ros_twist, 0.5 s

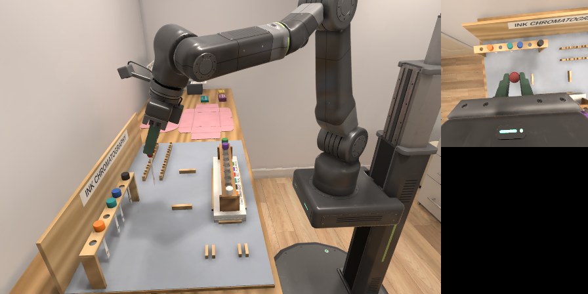R 628 237 270, 38 0 -93, 0 -100 0, 21. Base. Camera 479 782 539, -2 -89 -46, -100 3 -3

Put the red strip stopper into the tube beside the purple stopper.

twist: {linear: {x: -0.155, y: -0.185, z: -0.004}, angular: {x: 0.00, y: 0.00, z: 0.00}}
gripper: {position: 0.000}
cmd_vel: {linear: {x: 0.000, y: 0.000}, angular: {z: 0.000}}
